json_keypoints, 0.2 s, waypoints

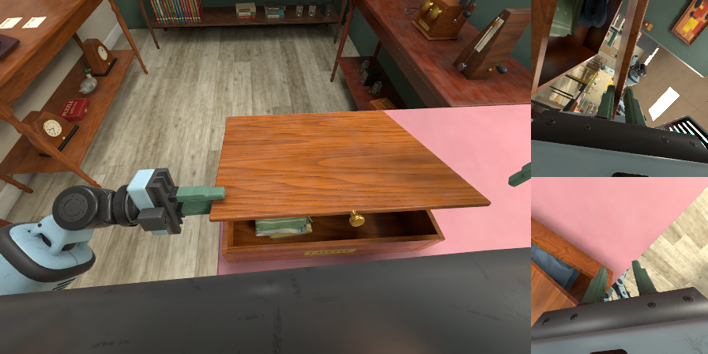R 330 -492 203, 1 1 -100, -64 -77 -1, 42. L 351 58 204, -1 -100 1, 31 0 95, 18. Base. Head -5 57. Camera 178 -6 530, 54 -5 -84, -9 -100 0
{"right": {"points": [329.1, -493.3, 323.4, 349.8, -468.3, 203.8, 310.0, -516.0, 203.1]}, "left": {"points": [352.6, 178.2, 203.4, 356.8, 58.2, 222.4, 345.2, 58.1, 186.4]}, "base": [0.0, 0.0, 0.000], "head": [-0.086, 0.995]}

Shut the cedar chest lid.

{"right": {"points": [329.2, -493.3, 323.4, 349.9, -468.4, 203.8, 310.1, -516.1, 203.1]}, "left": {"points": [345.6, 177.8, 180.9, 348.4, 57.8, 199.7, 339.4, 57.8, 163.2]}, "base": [-0.1, 0.0, 0.000]}
